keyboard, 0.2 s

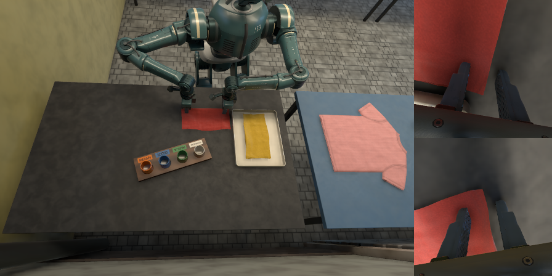R -28 982 616, -1 100 -1, 2 1 100, 32. L 175 982 621, -1 100 -1, -2 1 100, 32. Base. Camera 1796, 7 91 41, 100 -8 0

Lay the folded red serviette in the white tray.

-
